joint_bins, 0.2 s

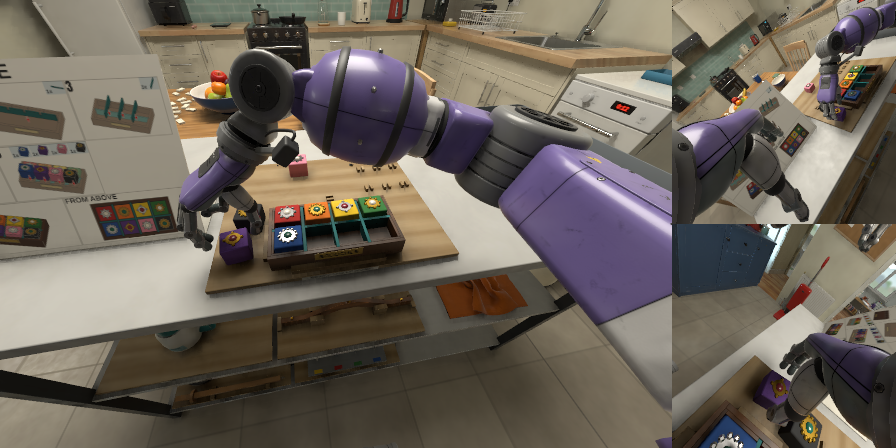R joints 121 16 -77 92 102 -68 -27, 469 114 62, 0 1 -100, -17 99 1, 58, tips 15 10 125, 24 84 126, 6 83 126, -10 40 66. L joints 153 90 -63 112 111 -102 7, 363 363 274, 0 -1 -100, -91 42 0, 96, tips 15 12 123, 21 -106 124, 4 -106 125, -13 -107 122. Torso joints 272. Base. Head -10 46. Camera 205 -14 334, 68 -12 -72, -17 -99 0

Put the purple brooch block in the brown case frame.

129 129 123 129 129 133 127 134 128 130 128 128 125 128 128 124 128 128 128 128 129 127 128 128 128 127 128 255 128 128 128 128 128 128 128 128 128 128 128 128 127 128 128 128 128 128
